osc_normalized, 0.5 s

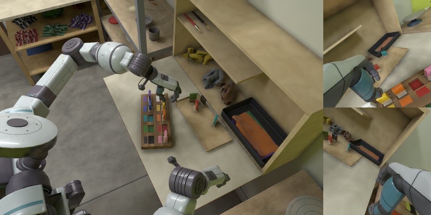R 714 -361 149, 0 0 -100, 100 0 0, 74, tips 21 10 153, 30 105 154, 5 106 155. L 785 109 118, 5 -2 -100, -93 37 -5, 24, tips 21 -36 153, 30 -80 155, 6 -80 155. Base. Camera 418 -595 1088, 26 55 -80, 90 -43 0

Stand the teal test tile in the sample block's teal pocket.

[0.000, 0.000, 0.000, 0.000, 0.000, 0.000, -0.25, 0.000, 0.000, 0.000, 0.000, 0.000, 0.000, 0.000, 0.000, 0.000, 0.378, -0.373, -0.010, 0.001, 0.001, -0.276, 0.59, 0.000, 0.000, 0.000, 0.000, 0.000, 0.000, 0.000, 0.000, 0.000, 0.000, 0.000, 0.000]
